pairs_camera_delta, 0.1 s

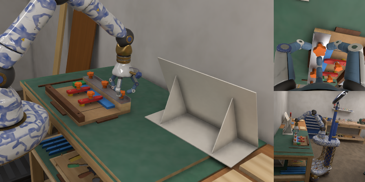R -67 14 1228, -7 92 39, -95 6 -30, 43, tips 0 -30 132, 25 15 132, -25 15 132. Base. Camera 593, 8 -92 -39

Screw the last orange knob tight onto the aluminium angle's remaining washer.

position x=+0 y=+0 z=+0 rotation rx=+0.1 ry=-0.8 rz=-0.4 grip=+1 thumb thumb_x=+0 thumb_y=+0 thumb_z=+0 index index_x=+0 index_y=+0 index_z=+0 middle middle_x=+0 middle_y=+0 middle_z=+0 | base forward=+0 left=+0 turn_left=+0.0
